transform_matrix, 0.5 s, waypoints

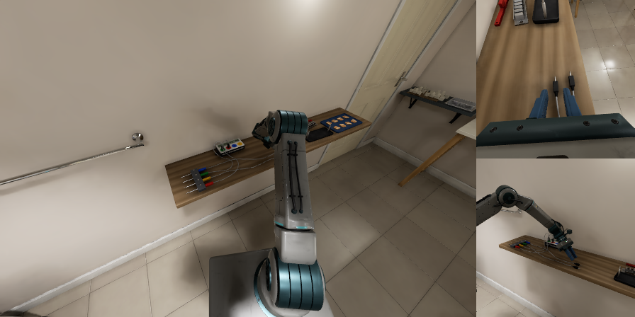R 717 -203 46, 23 -63 -75, -94 -34 0, 28. Base. Camera 5 139 685, 71 -9 -70, -13 -99 0
matrix: 0.255 -0.940 0.229 0.717 -0.701 -0.342 -0.626 -0.203 0.666 -0.001 -0.746 0.046; gripper: 0.028
base: 0.000 0.000 0.000

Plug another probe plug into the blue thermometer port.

matrix: 0.256 -0.937 0.238 0.724 -0.698 -0.350 -0.625 -0.224 0.668 -0.006 -0.744 0.017
